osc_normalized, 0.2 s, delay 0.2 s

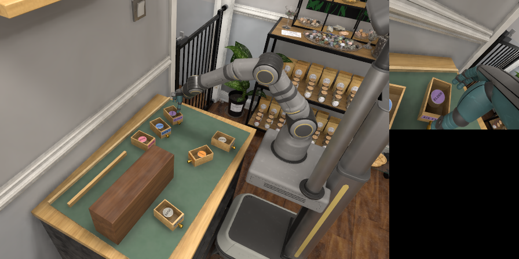R 599 -6 116, 17 14 -98, 64 -77 0, 70, tips 13 -2 105, 18 81 105, 3 80 106. Base. Camera 99 927 939, 29 -68 -68, -89 -45 7

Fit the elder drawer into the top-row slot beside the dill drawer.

[0.000, -0.004, -0.021, 0.004, -0.004, 0.233, -0.73, 0.000, 0.000, 0.000, 0.000, 0.000, 0.000, 0.000, 0.000, 0.000, 0.000, 0.000, 0.000]
